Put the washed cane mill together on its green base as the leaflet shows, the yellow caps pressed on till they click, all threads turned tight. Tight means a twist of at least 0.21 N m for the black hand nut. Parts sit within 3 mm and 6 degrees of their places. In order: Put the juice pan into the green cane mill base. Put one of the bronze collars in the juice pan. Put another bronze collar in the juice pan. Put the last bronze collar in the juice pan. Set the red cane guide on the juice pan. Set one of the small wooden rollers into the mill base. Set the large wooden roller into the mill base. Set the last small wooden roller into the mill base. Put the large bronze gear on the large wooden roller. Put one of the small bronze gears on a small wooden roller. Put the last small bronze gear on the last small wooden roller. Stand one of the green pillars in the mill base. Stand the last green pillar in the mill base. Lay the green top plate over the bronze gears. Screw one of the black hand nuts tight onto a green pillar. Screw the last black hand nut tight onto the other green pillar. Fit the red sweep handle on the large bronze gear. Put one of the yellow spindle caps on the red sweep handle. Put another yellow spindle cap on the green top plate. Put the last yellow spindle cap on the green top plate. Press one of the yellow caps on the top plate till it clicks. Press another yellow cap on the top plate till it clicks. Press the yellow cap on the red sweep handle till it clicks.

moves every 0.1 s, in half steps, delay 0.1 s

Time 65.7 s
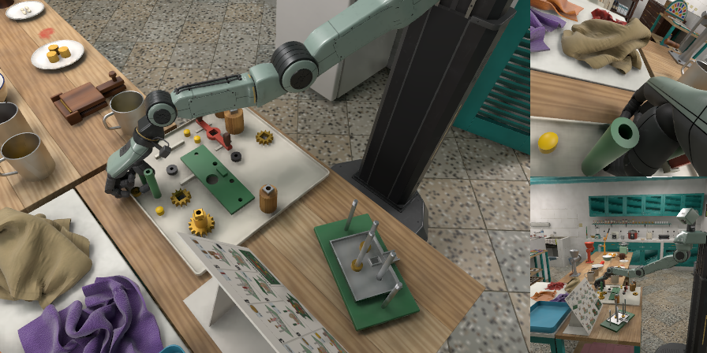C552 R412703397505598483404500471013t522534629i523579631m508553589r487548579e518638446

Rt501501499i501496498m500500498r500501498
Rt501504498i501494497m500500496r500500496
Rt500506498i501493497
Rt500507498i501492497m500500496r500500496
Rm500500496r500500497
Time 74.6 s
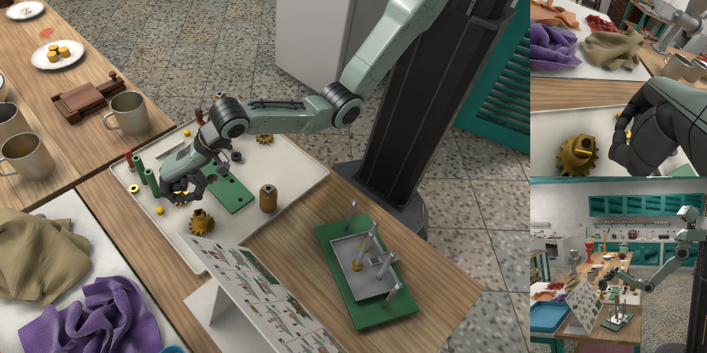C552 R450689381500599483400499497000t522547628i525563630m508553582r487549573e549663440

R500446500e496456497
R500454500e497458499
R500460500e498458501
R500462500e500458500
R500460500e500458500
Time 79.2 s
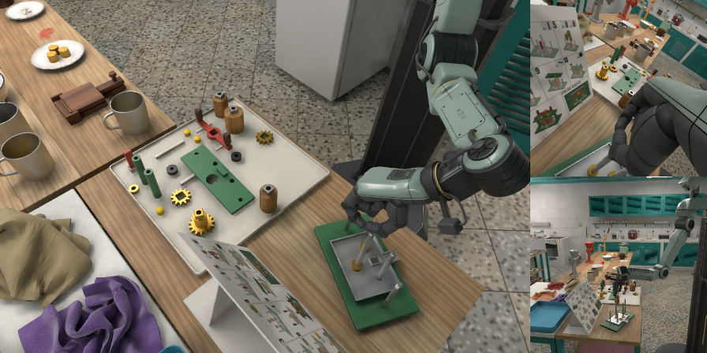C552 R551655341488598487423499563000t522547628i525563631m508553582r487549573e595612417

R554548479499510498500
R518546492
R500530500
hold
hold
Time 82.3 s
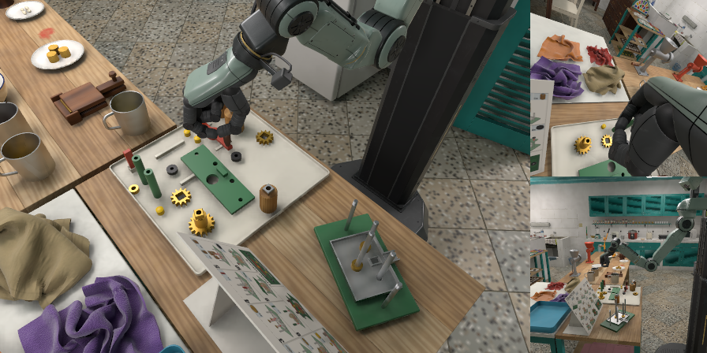C552 R475620373501600495400501496000t522547628i525563631m508553582r487549573e557609431

R391452546504472503500
R397454544504472503500
R404458540503474501500
R428468529501480502500
R451478518501488502500
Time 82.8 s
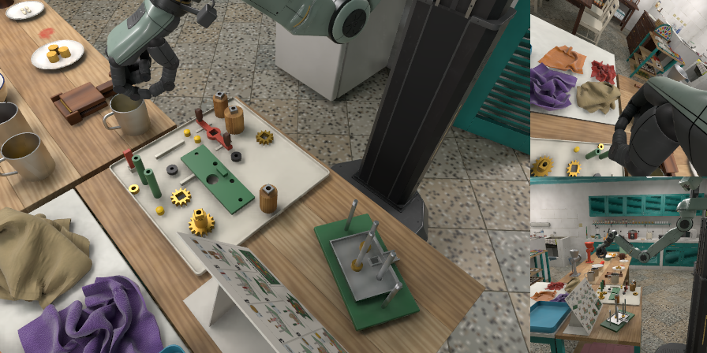C552 R445608385501600500405501469000t522547628i525563631m508553582r487549573e536595435

R477488508501494502500
hold
hold
hold
hold
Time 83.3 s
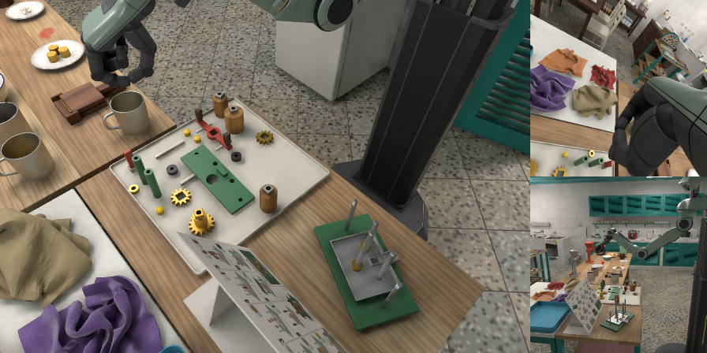C552 R439605388500600500407500463000t522547628i525563631m508553582r487549573e531591437

Rt501499503i500503504m499499503
Rt500484515i496522517m499500521r500500501
Rt498462521i501543521m498525554r500499503
Rt498451517i506555513m498554562r500499506
Rt496456506i504539502m498564544r500499506
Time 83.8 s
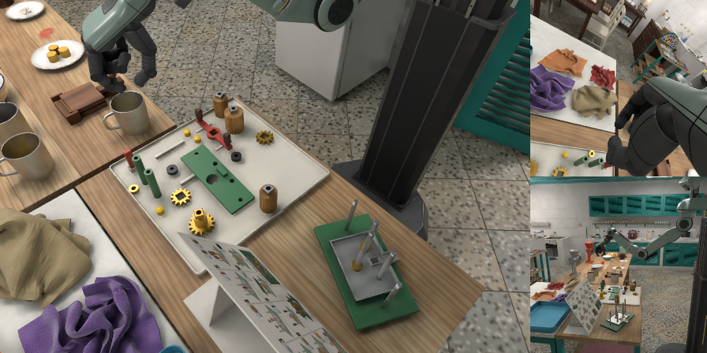C552 R439605388500600500407500464017t522532642i522585648m507553606r487549574e531591437

Rt500475499i506518498m502546515
Rt500488497i503506498m502521501
Rm502514499
hold
hold
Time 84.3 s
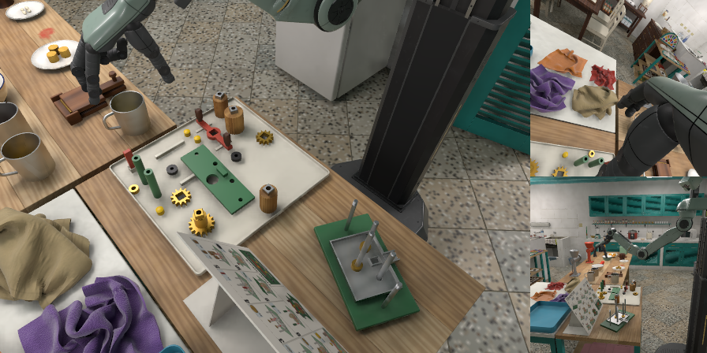C552 R439605388500600500407500464115t520488648i531624649m508619650r487548580e531591437

hold
B504500492
B511500478
R496502500 B518499464
B521499458
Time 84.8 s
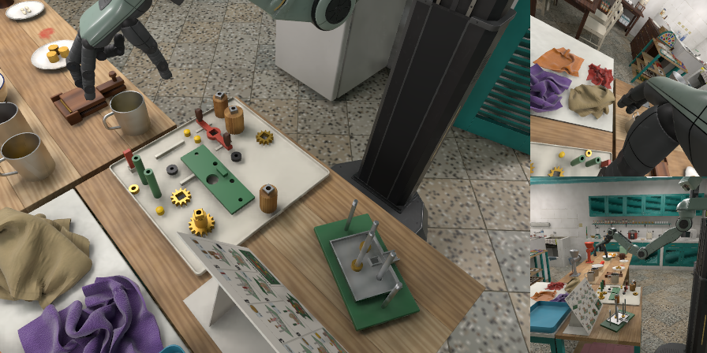C552 R435604392500600500406500466115t520487647i531625649m508626649r487548580e528591438

R492504502 B519499462
B514500474
R507496500
R512494497
hold
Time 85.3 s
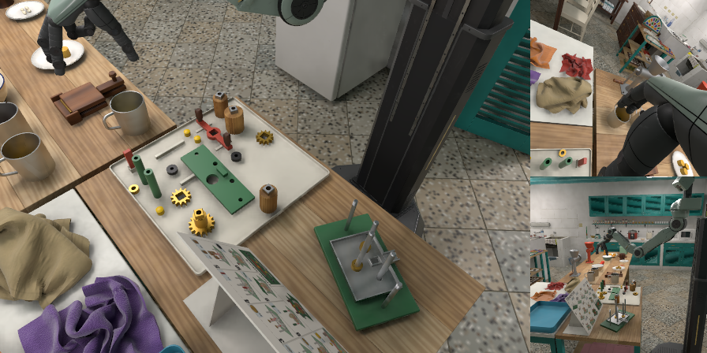C552 R417605408501600500403501477115t520487647i531625649m508626649r487548580e516591443

hold
hold
hold
hold
hold
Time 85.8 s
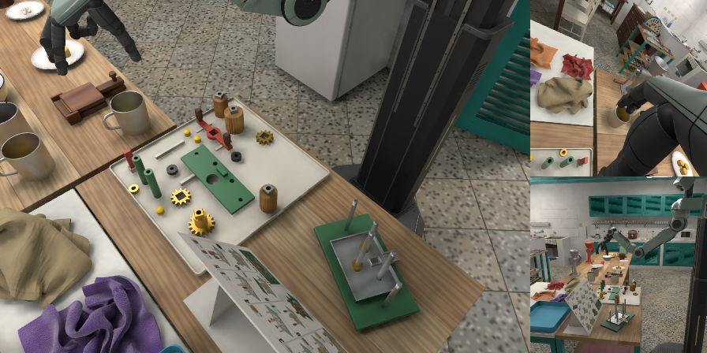C552 R418605407500600500403500477115t520487647i531625649m508626649r487548580e517591443

hold
hold
hold
hold
hold
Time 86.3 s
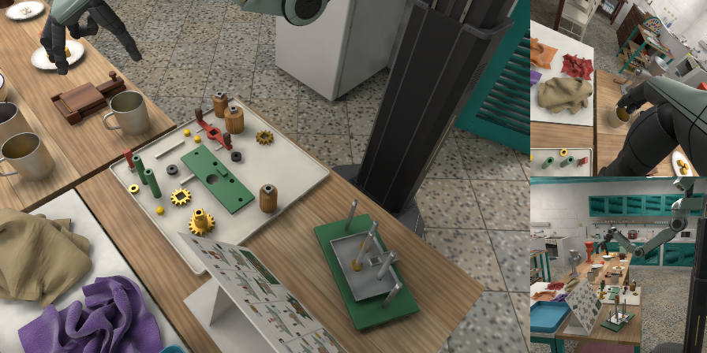C552 R419605407500600500403500477115t520487647i531625649m508626649r487548580e517591443

R502502499
R502508499e500508500
R500518500e500520500
R498528501e500530500
R498536501e500536500
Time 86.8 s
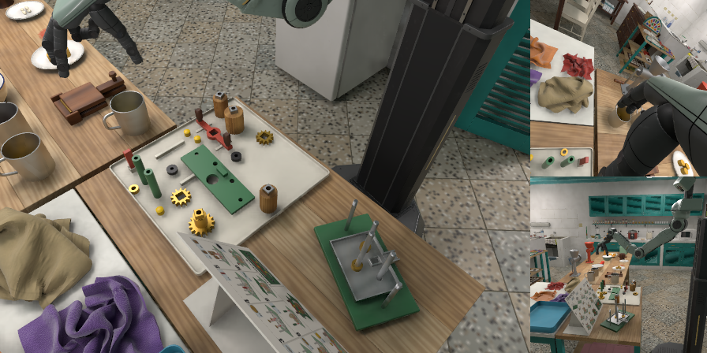C552 R419607407500600500403500477115t520487647i531625649m508626649r487548580e517593443

R500544500e501540502
R502548499e503544501
R502546499e503544501
R500542500e500542500
R500542500e500542500
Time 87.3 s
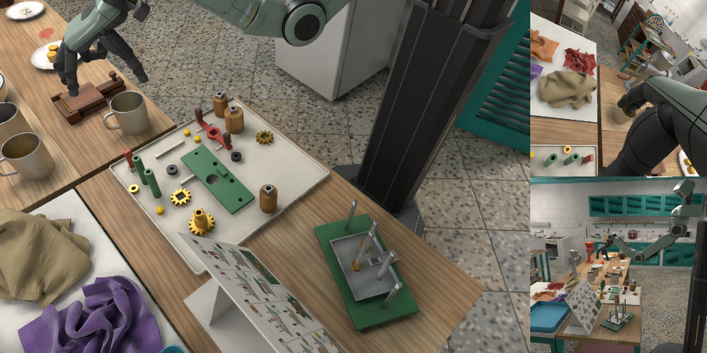C552 R419619407500600500403500477115t520487647i531625649m508626649r487548580e518604443

R500542500e500542500
R500542500e500542500
R500540500e500540500
R501540502e500540500
R501538502e500540500
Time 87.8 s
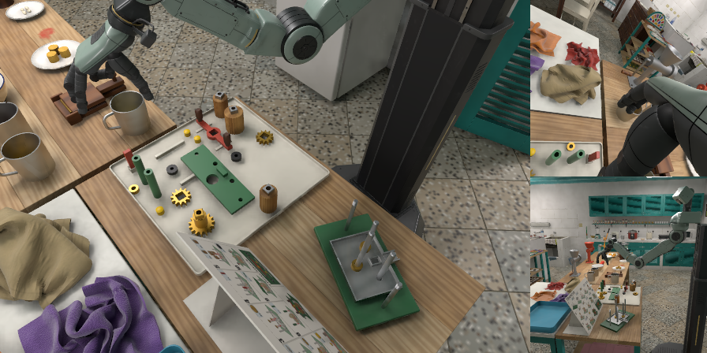C552 R419631407500600500403500477115t520487647i531625649m508626649r487548580e518616443

R500540500e500542500
R500542500e500542500
R502540499e500540500
R502540499e500540500
R500540500e500540500
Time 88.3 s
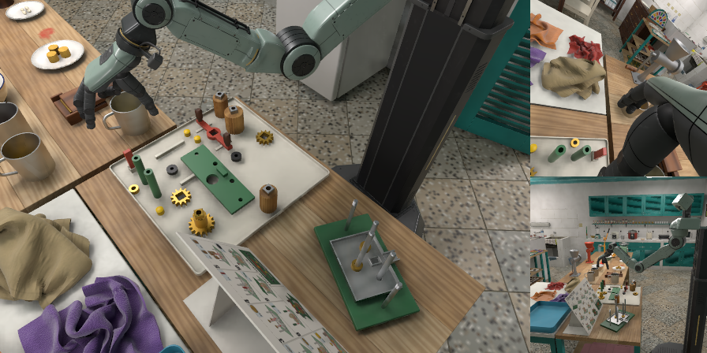C552 R419642407500600500403500477115t520487647i531625649m508626649r487548580e518627443

R500540500e500540500
R500538500e500538500
R500536500e500538500
R500536500e500538500
R500536500e500538500
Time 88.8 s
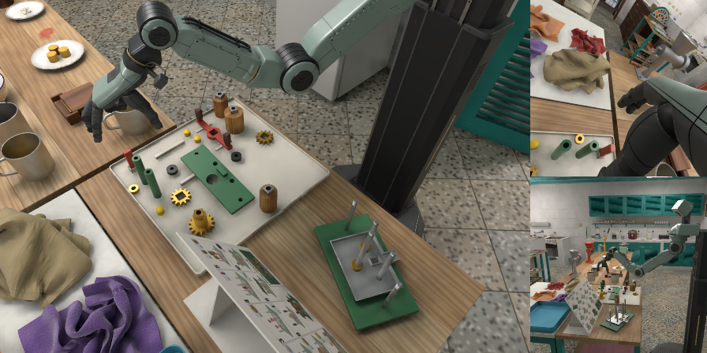C552 R419653407500600500403500477115t520487647i531625649m508626649r487548580e518638443

R500538500e500538500
R500538500e500538500
R500532500e497536499
R500524500e496532498
R500514500e497520499
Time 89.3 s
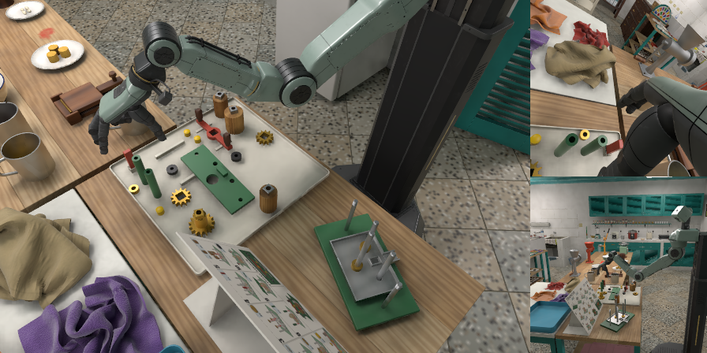C552 R419663407500600500403500477115t520487647i531625649m508626649r487548580e517648443

hold
hold
hold
hold
hold
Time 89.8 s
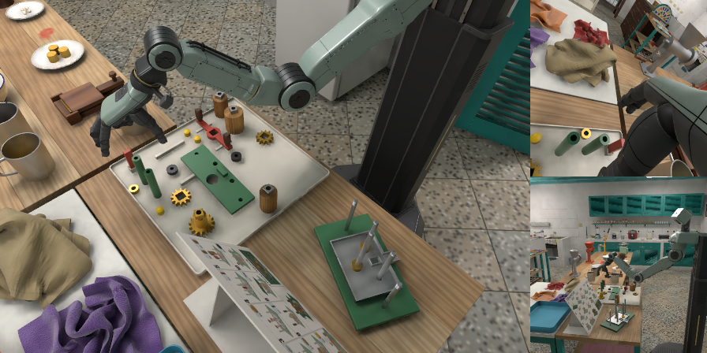C552 R419665407500600500403500477115t520487647i531625649m508626649r487548580e517651443

hold
hold
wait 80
R494514499500490500500t499508502i500495501m500497501
R491528497500482500500t499512502i500491501m500493501
R490532499500482500500t500514501i500489500m500490500
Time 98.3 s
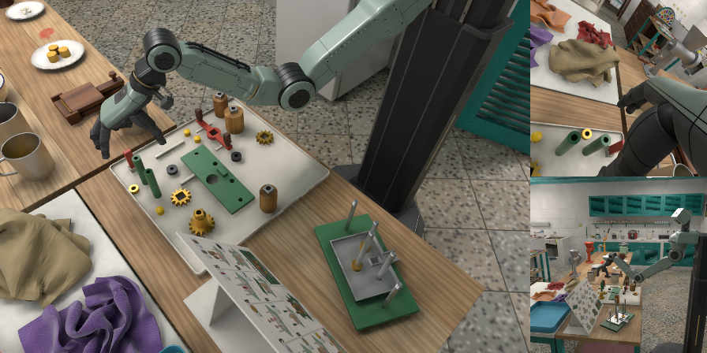C552 R418667407500600500404500472114t520491648i531622650m508625650r487548580e517651443

R490526499498486501500t500513500i500489500m500489500
R496514501498492501500t500510500i500490500m500489500
Rt500510500i500490500m500489500
Rt500510500i500489500m500489500
Rt500511500i500489500m500489500
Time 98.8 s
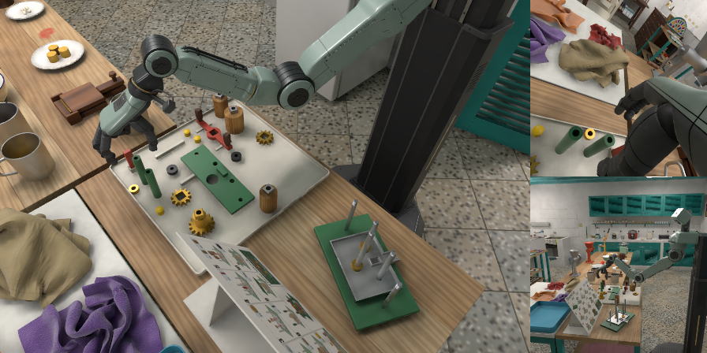C552 R417671407500600500407500464078t520510649i531605650m508607650r487548580e517651445

Rt500511500i500489500m500489500
Rt500510500i500489500m500489500
R500500500t500508500i500489500m501489500
Rt500508500i500489500m501489500
Rt500508500i500495500m500489500
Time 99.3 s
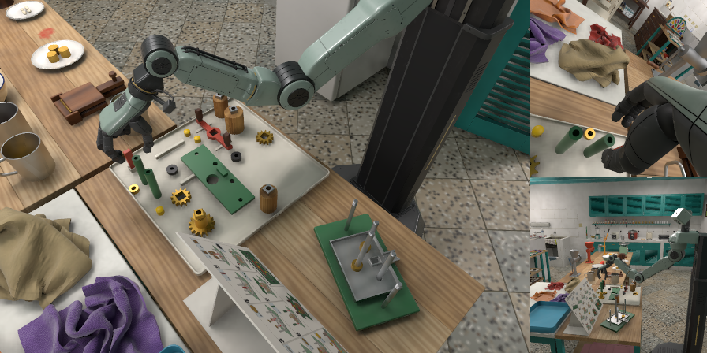C552 R417671407500600500407500464046t519524649i531587650m508590650r487548580e517651445

Rt500502500i500495500m500495500
Rt500503500m500496500
Rt500502499m500498499
Rt500501500m500499500
Rt500501500i500499500m500499500
Rt500505499i500497499m500497499r500500498
Rt500501500i500499500m500499500r499500500
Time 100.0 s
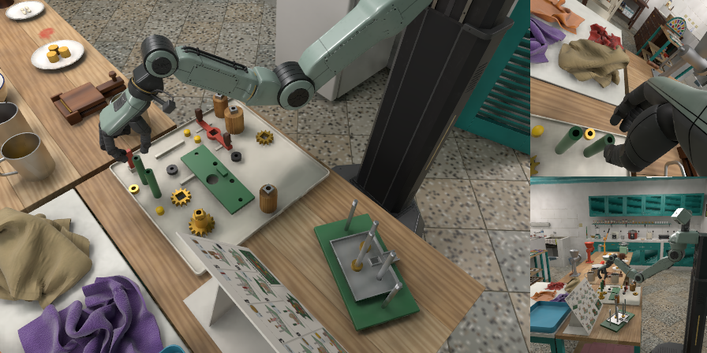C552 R417671407500600500407500464032t519530649i531581650m508581650r487548580e517651445

Ri500501500m500501500r500500501
Rr500500501
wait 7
R500504500
R501522502
R502540503
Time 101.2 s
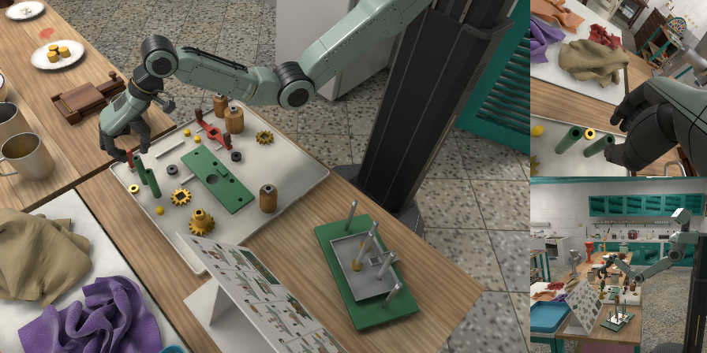C552 R416671407500600500407500464031t519531649i531581650m508581650r487548580e517652445

R501546502
R498540501500498500500t500502500i500499500m500498500
R500526500t500505500i500495500m500495500
R501514502t500508500i500492500m500492500
R500506500t500504500i500495500m500495500
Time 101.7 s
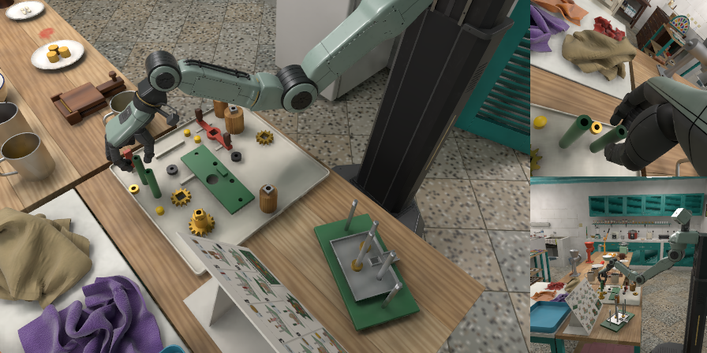C552 R417682407500600500407500463028t519533649i531580650m508580650r487548580e520655446

Rt500504500i500495500m500495500
R500500500t500504500i500496500m500496500
hold
Rt500502499i500499499m500499499
Rt501507497i499497498m500498498r500501497
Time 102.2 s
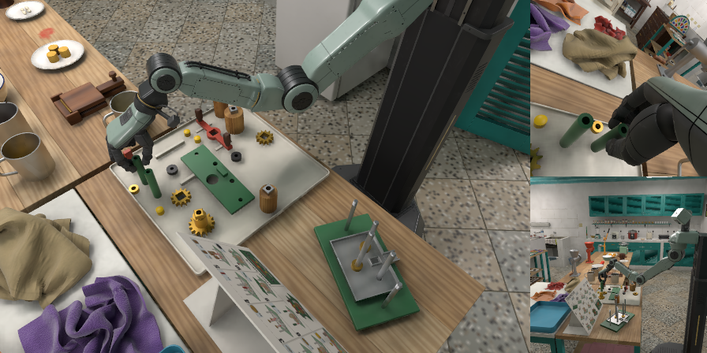C552 R417682407500600500407500463014t519539649i531572650m508572650r487548580e520655447

Rt501511496i499495498m499496498r500500496
R500496500
R502476499t500508498r500500497
R503454501r500500497
R508440512r500500497
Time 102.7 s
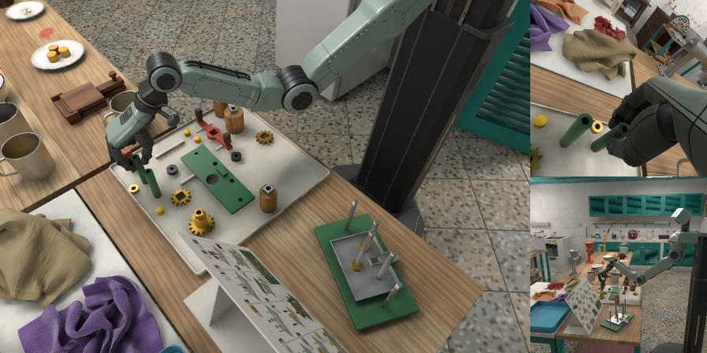C552 R417681407500600500407500463012t520541648i531572649m507571649r487548576e520655446

R520442527t501509498r500501497
R543470558t501510497i499494498m500495498r500501497
R560506585t501512497r500501497
R565528589t501512496i499493498m500494497r500501497
R555536577501502497500r500501497
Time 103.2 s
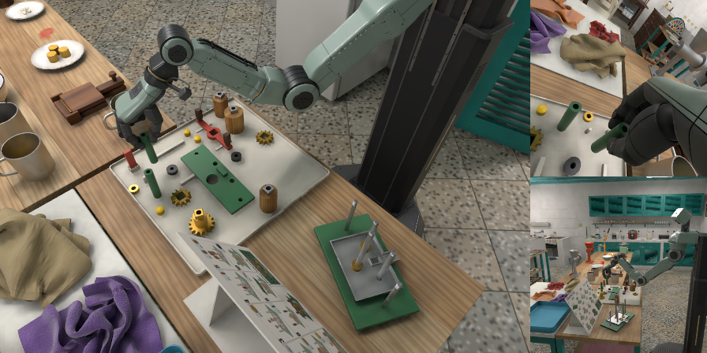C552 R425671419499600500407499463011t519541648i531572649m507571649r487550571e523660452

R531542544t501512496r500501498
R511540514
R501526502
R500510500
hold
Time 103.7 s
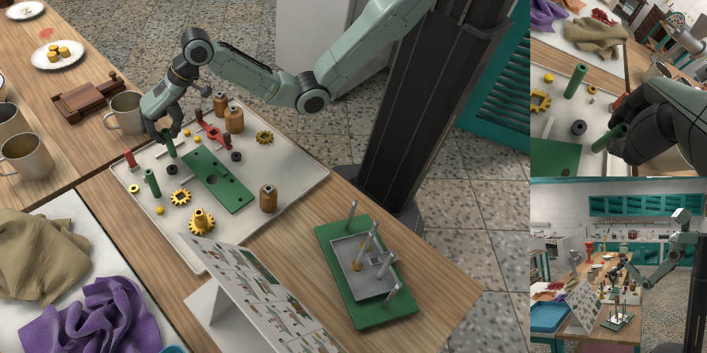C552 R433680429500600500407500464011t519541648i531571649m508571649r486551568e531668458

hold
R503502501498500504500
R504506499495500508500
R506510501
R503508501
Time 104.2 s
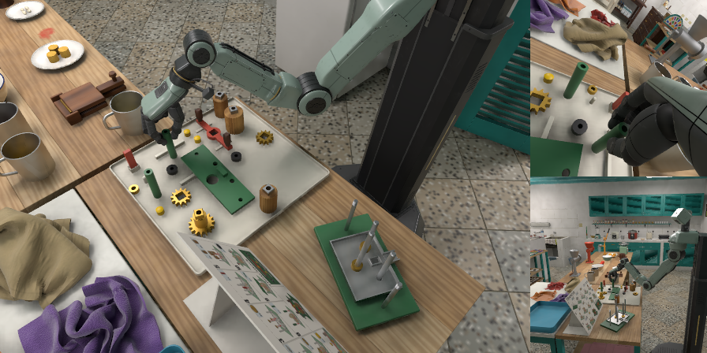C552 R433681429498600498407497464011t519541648i531571649m508571649r486551568e533669458

R500506500498500501500
hold
hold
hold
Rt500506498i499496499m500497499
R500498500t500501500i500499500m500499500
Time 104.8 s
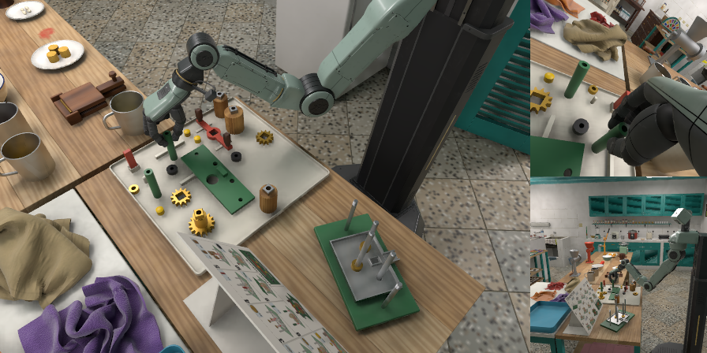C552 R433683429496600497407496464011t519541648i531571650m508571649r486551568e535670459

Rt500499500i500501500m500501500
hold
R500498500t500499500i500501500m500501500
Ri500502500m500501500
Rt500495500i500506500m500506500r500500501
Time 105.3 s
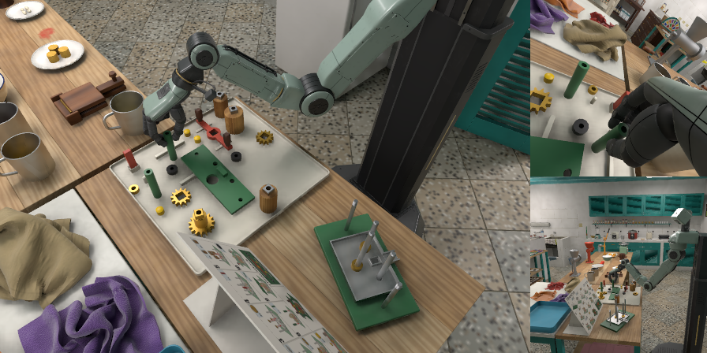C552 R433682429496600497407496464015t519539648i531573650m508573649r486551568e535670459

R500496500t500491500i500510500m500511500r500498505
R500480500i499508500m500509500r500499506
R500462500r500499507
R492450498r500499507
R480446494
